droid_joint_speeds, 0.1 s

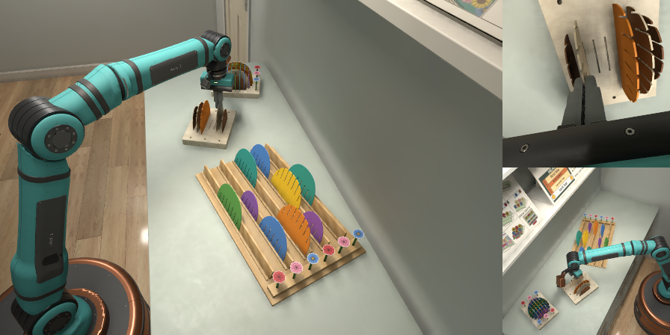R joints -47 20 74 0 85 -30, 609 583 121, 0 0 -100, -97 23 0, 1. Base. Camera 636 -415 792, 7 70 -71, 100 -8 2

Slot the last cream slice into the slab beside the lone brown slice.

[0.00, 0.00, 0.05, 0.00, -0.05, 0.00, 1.00, 0.000, 0.000, 0.00]
